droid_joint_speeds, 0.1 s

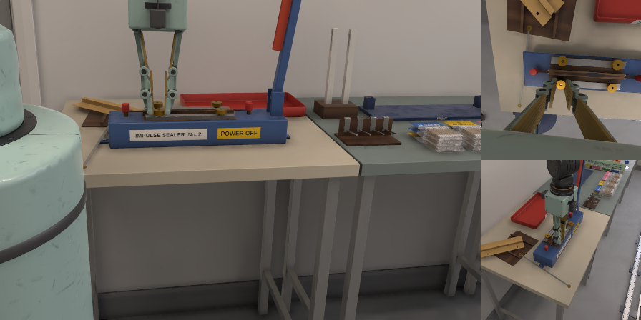R joints 24 41 122 1 17 -21, 620 -259 99, 0 1 -100, -7 -100 -1, 23. Torso joints 164. Base. Camera -530 -194 408, 91 -20 -36, -20 -98 4

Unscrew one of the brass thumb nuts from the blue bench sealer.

[0.02, 0.00, 0.01, 0.01, 0.00, -0.03, 0.78, 0.000, 0.000, 0.000, 0.00]
